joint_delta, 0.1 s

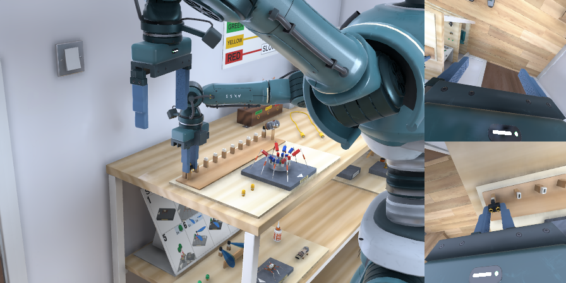R joints 55 16 -57 57 -128 87 39, 566 -156 56, 0 1 -100, -13 -99 -1, 23. L joints -29 126 41 119 121 -81 47, 370 265 372, 0 0 -100, 0 100 0, 110. Torso joints 481. Base. Camera -93 944 647, 44 -82 -37, -87 -49 3

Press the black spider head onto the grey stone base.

R503503501508502507503477 B500500500
